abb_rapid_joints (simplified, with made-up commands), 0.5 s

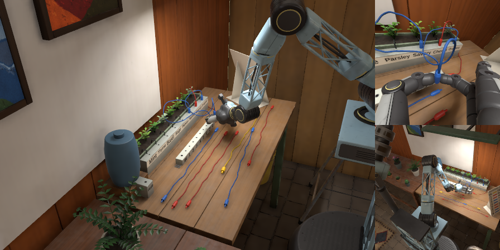R joints -29 47 -17 125 49 -47 82, 756 -10 894, 75 -47 -46, -46 -87 14, 5, tips 0 -16 156, 30 102 174, 0 12 160, -30 95 177. Torso joints 509. Base. Camera 167 1403 1750, 40 -76 -51, -90 -44 -3
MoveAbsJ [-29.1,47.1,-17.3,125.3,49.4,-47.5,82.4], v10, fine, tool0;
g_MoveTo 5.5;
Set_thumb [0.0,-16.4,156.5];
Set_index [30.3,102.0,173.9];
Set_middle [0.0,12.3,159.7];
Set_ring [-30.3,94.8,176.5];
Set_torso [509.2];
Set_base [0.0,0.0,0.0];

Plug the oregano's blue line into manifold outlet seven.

MoveAbsJ [-13.3,35.7,-15.8,125.0,24.1,-11.7,73.2], v150, fine, tool0;
g_MoveTo 0.0;
Set_thumb [0.0,-4.1,149.8];
Set_index [30.3,107.9,169.9];
Set_middle [0.0,-8.7,146.5];
Set_ring [-30.3,94.6,176.6];
